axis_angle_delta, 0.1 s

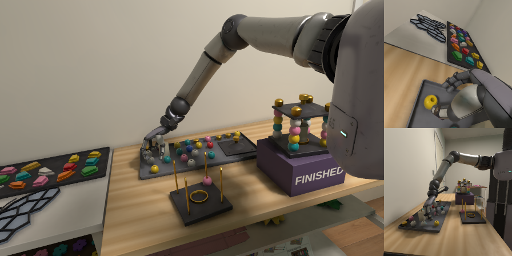R 556 -323 878, -1 34 -94, 100 4 0, 35, tips 13 15 105, 20 63 106, 6 63 105, -8 34 55. Base. Camera 255 316 1239, 22 -91 -36, -98 -20 -9

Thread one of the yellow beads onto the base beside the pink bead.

position: 0.0 0.7 -1.3; gripper: 3.5; thumb: 0.0 0.0 0.0; index: 0.0 0.1 0.0; middle: 0.0 0.0 0.0; ring: 0.0 0.0 -0.1
base: 0.0 0.0 0.0
